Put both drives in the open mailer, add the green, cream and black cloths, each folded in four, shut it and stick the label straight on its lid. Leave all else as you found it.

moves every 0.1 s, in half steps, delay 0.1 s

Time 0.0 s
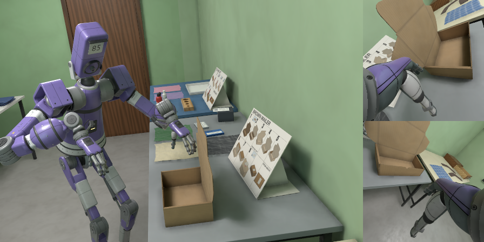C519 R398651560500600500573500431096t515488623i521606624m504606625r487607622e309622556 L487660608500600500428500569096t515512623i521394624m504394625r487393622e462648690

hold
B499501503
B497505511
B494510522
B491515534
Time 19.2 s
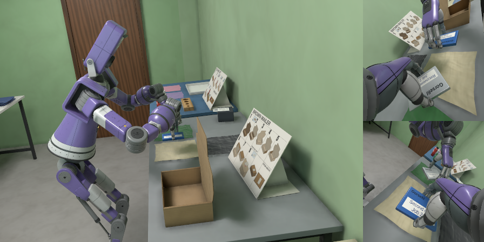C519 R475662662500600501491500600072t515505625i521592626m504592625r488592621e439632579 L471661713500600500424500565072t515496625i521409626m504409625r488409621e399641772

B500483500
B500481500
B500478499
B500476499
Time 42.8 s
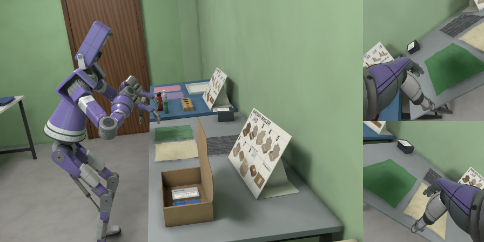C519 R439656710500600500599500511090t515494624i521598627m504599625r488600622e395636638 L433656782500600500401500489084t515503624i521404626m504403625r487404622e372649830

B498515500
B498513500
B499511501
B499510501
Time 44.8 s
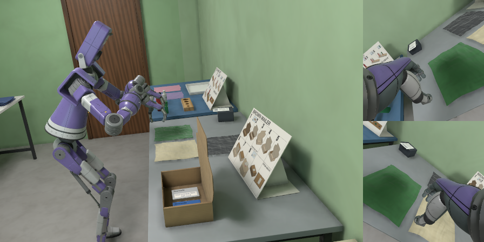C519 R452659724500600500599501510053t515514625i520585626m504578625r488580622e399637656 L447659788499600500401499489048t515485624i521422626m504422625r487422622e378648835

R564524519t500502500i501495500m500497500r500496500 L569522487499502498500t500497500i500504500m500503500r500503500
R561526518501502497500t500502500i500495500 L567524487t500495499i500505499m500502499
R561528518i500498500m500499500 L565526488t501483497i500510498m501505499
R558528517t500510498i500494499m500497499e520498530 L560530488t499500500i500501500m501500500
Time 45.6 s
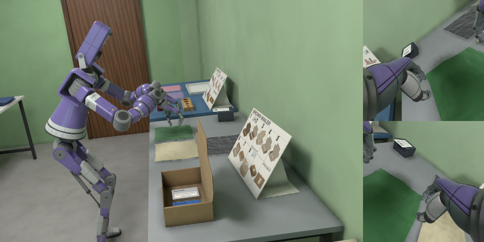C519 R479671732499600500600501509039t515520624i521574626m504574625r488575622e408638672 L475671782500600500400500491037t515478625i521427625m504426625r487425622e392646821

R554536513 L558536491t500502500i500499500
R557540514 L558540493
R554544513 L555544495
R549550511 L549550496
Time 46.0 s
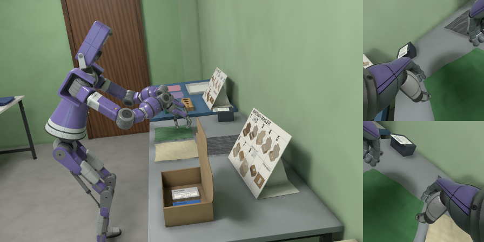C519 R490679735499600500600501509040t515519624i521574626m504574625r488575622e411637680 L487679781500600500400500491040t515480625i521426625m504426625r487425622e397643814

R531552506 L531554497
R514550502 L515550500
R503540501 L503540501
R500530500 L500530500
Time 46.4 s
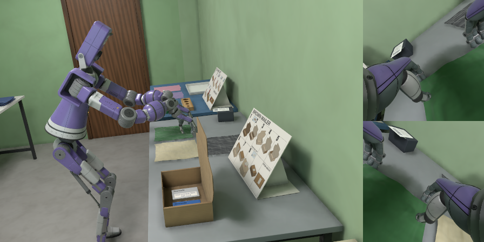C519 R494688736499600500600501509040t515519624i521574626m504574625r488575622e412638685 L491688781500600500400500491040t515480625i521426625m504426625r487425622e398643810

R500516500 L499516498
hold
R498500501500502500500 L500500500
hold
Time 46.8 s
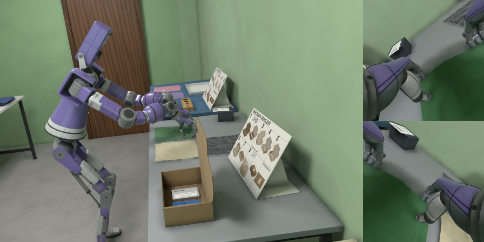C519 R495691736500600500600500509040t515519624i521574626m504574625r488575622e411640686 L491691780500600500400500491040t515480625i521426625m504426625r487425622e398644809

hold
R502502499 L500502500
R502504499 L500504500
R500504500 L500506500
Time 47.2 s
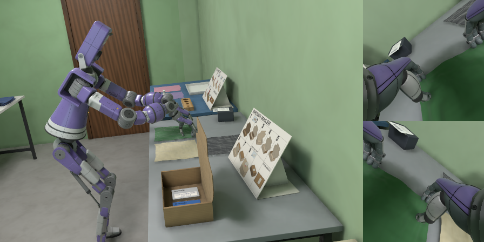C519 R494691736500600500600500508040t515519624i521574626m504574625r488575622e411640686 L491691780500600500400500491040t515480625i521426625m504426625r487425622e398644809

R500504500 L500504500
hold
L500502500
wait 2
R500502500501500497500
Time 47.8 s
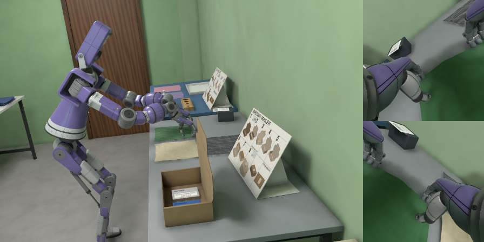C519 R494692736500600500600500508040t515519624i521574626m504574625r488575622e411640686 L491692780501600500400501491040t515480625i521426625m504426625r487425622e398644809

L500502500499502498500m499500500
R499504498501500497500 L498504501
L498504501501500497500
R500504500499500498500 Lm500499500
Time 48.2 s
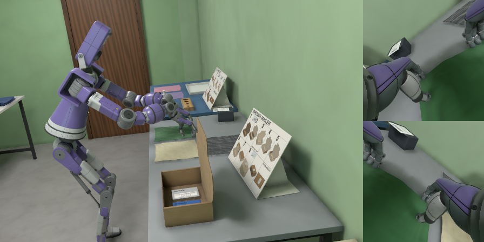C519 R494692736502600501600498508040t515519624i521574625m504574625r488575622e411640686 L491692780502600500400502492039t515480624i521426625m504426625r487425622e397644809

Le502496505
Lm501500500
R500504500 Lt501501500
Rt499502500i500497500m500498500r500497500 Lt500498500i500502500m500503500r500503500
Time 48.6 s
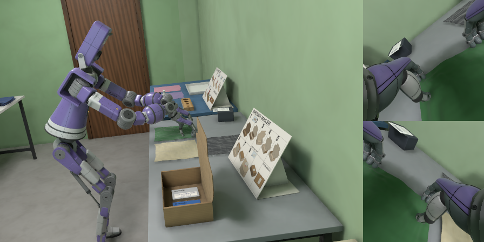C519 R494692736502600500600498508040t515519624i521574626m504574625r488575622e410641686 L491692780502600500400502492039t515480624i521426625m504425625r487425622e397644810

Rt500504500i500495500m500495500r500494500 Lt500495500i500505500m500505500r500506500
Ri500495500
Rt500504500i500494500m500495500r500494500 Li500505500m500505500r500506500
Rt500504500i500494500m500495500r500494500 Lt500495500i500505500m500505500r500506500
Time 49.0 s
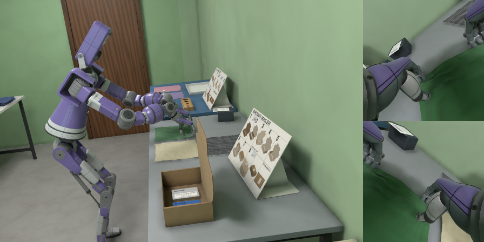C519 R494692736502600500600498508033t515522624i521570626m504570625r488569622e410641686 L491692780502600500400502492033t515478624i521430625m504430625r487430622e397644810

Ri500494500r500494500 Lm500505500r500506500
Rt500504500i500494500m500495500r500494500 Lt500495500i500505500m500505500r500506500
Rt500504500i500494500m500495500r500494500 Lt500494500i500505500m500505500r500506500
Rt500505500i500494500r500494500 Lt500494500i500505500m500505500r500506500
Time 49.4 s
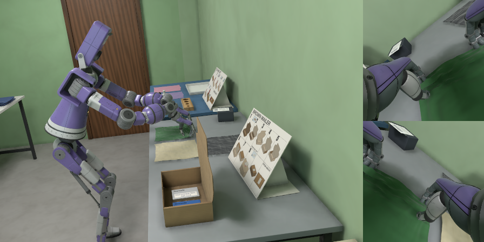C519 R494692736502600500600498508023t515525624i521562626m504564625r488561622e410641686 L491692780502600500400502492023t514475625i521436625m504437625r487438622e397644810

Rt500505500i500494500m500495500r500494500 Lt500493500i500505500m500505500r500506500
Rt500505500i500494500m500495500r500494500 Lt501493499i500505500m500505500r500506500
Rt500505500i500493500m500495500r500494499 Lt501492499i500505500m500505500r500506500
Rt499505500i500493499m500495500r500494499 Lt500493499i500505500m500505500r500506500
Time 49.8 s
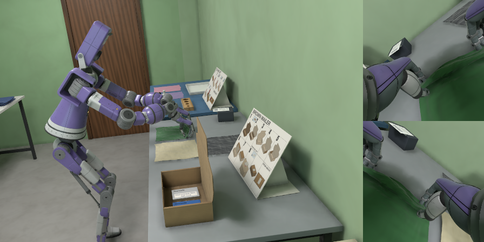C519 R494692736502600500600498508013t516529624i521556626m504558625r488555622e410641686 L491692780502600500400502492012t515469625i521442625m504442625r487445622e397644810

Rt499505500i500493499m500495500r500494500 Lt500495500i500505500m500505500r500506500
Rt499506500i500494498m500495500 Lt500496500i500506500m500505500r500506499
Rt500506500i500496499m500495500r500497500 Lt500495500i500506500m500505500
Rt500506500m500495500 Lt500494500i500507499m500506500
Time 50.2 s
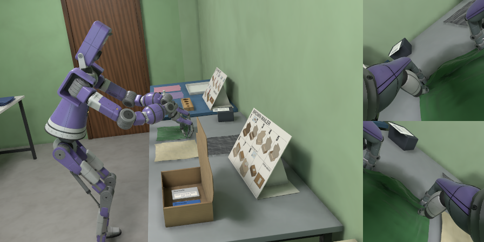C519 R494692736502600500600498508002t515534625i521549625m504553625r488548622e410641686 L491692780503600500400503492003t515464625i521446626m504448626r487452622e397644810

Rt500507499m500495500 Lt500493500i500507498m500506500
Rt500505499i499499500m500499500r500499500 Lt501491497i500507497m500503498
Rt501517495i498491497m501496498 Lt502478492i498515494m501507496
Rt503528489i498485493m501493496 Lt504466485i497520491m501511494
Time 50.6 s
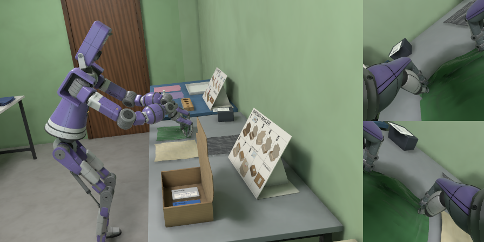C519 R494692736502600500600498508000t515535625i521549625m504549626r487547622e410641686 L491692780503600500400503492000t515464626i522449626m504450626r487453621e397644810

Rt504535483i498480490m501490494 Lt504464483i497522490m501512494
hold
hold
Lt505465483
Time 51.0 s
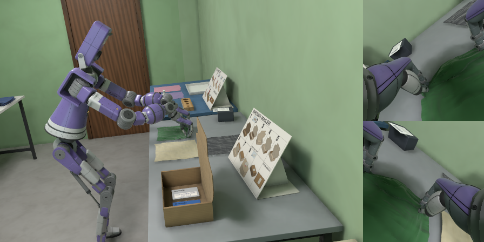C519 R494692736502600500600498508000t515537625i521550626m504549625r488547622e410641686 L491692780503600500400503492000t515463625i522450626m502453625r487453621e397644810

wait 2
R500500500 L500502500
R500494500 L500496500
R500484500 L498488501
R499476498t504533484 L496480502
R496472500e507488486 L496474502t504465483
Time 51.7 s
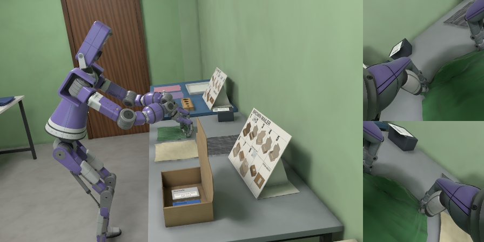C519 R494690736502600500600498508000t515537625i521550626m504549625r488547622e410640685 L491690780502600500400502492000t515462625i522450626m503454625r487453621e397644810

R493470499 L494470501
R490468498 L491468500
R488468499 L488470499
R488474499 L487474499
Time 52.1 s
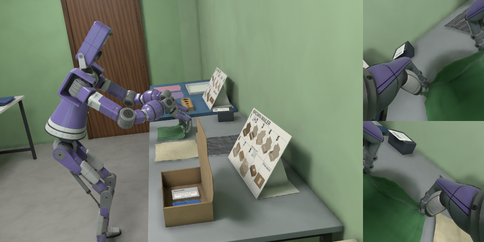C519 R493684735502600500600498508000t515537625i521550626m504549625r488547622e411639682 L490684780502600500400502492000t515462625i522450626m503454625r487453621e397644812

R488478499 L487478499
R489482500 L489482500
R491488500 L494488501
L496494500
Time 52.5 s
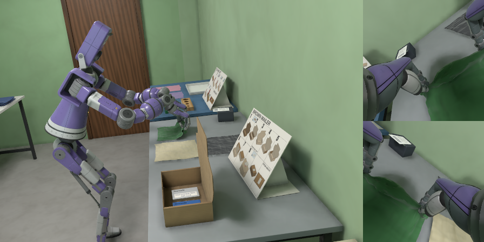C519 R490679735502600500600498508000t515537625i521550626m504549625r488547622e411638680 L487679780502600500400502492000t515462625i522450626m503454625r487453621e396644814

hold
R500500500
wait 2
R497496499 L497496499
R491492500501500497500 L491492500499500498500
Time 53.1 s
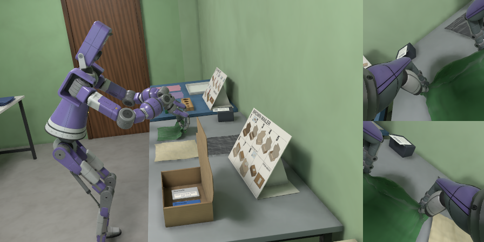C519 R490679735502600500600498508000t515537625i521550626m504549625r488547622e411638680 L487679780502600500400502492000t515462625i522450626m503454625r487453621e396644815

R484488498 L485488500500500496500
R477486497500500496500 L478486499500500496500
R473484499499500494500 L473484499500500496500
R469486499501500493500 L469486499501500493500
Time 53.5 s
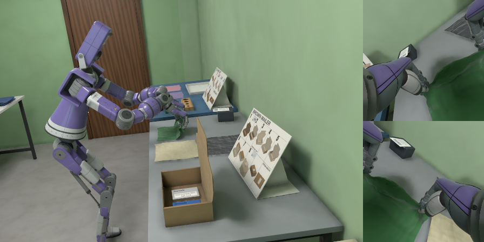C519 R487676735504600501600496508000t515537625i521550626m504549625r488547622e410639677 L484676780505600500400505492000t515462625i522450626m503454625r487453621e394645816

R466490498501500493500 L467488500501500493500
R463494497501500493500 L463496497501500493500
R464498499500500491500 L463498497500500491500
R462502499500500491500 L462502498500500491500
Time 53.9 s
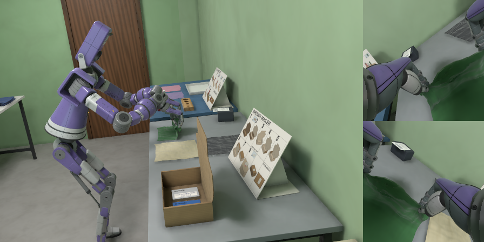C519 R480674735510600501599490508000t515537625i521550626m504549625r488547622e406641673 L478674780510600501401510492000t515462625i522450626m503454625r487453621e389648820

R462504498500500491500 L461502500502500490500
R462504498500500491500 L462504499502500490500
R463506497500500489500e477508478 L464506499500500489500e466512522
R464508499500498489500 L466508498500500489500
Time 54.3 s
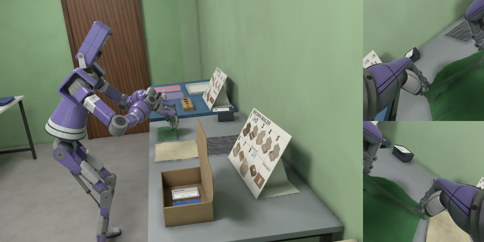C519 R472674734518598501598482508000t515537625i521550626m504549625r488547622e400645667 L469674779518598502402518492000t515462625i522450626m503454625r487453621e380653825

R467514500500498491500 L466514498500500491500
R467520500503500492500 L466520498501500493500
R469522499502500490500 L469522499500500491500
R471524498500500491500 L471524498502500490500
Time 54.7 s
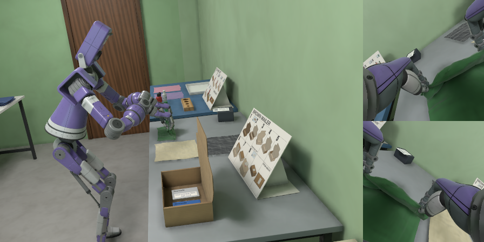C519 R465677734525597503597475508000t515537625i521550626m504549625r488547622e394648664 L462677779524597502403525492000t515462625i522450626m503454625r487453621e373656827

R472526497500500491500 L473526499502500490500
R475526498500500491500 L473526499500502491500
R478526499501500493500 L478526499501500493500
R482524499499500494500 L482524499501500493500
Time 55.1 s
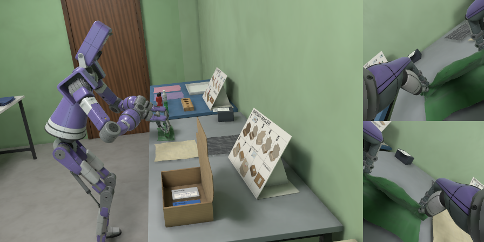C519 R461682734530595503595470508000t515537625i521550626m504549625r488547622e390650662 L458682779530595502405530492000t515462625i522450626m503454625r487453621e367658829

R487520499500500496500 L488520499
R491514500500500496500 L492514501500500496500
R497508499
L498504501
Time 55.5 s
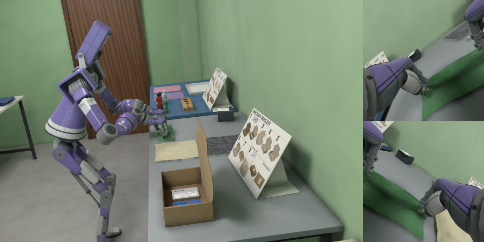C519 R458686734534594503594466508000t515537625i521550626m504549625r488547622e386652662 L455686779534594503406534492000t515462625i522450626m502454625r487453621e362660829

hold
hold
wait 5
R503500501 L504500500
R507502501 L507502501
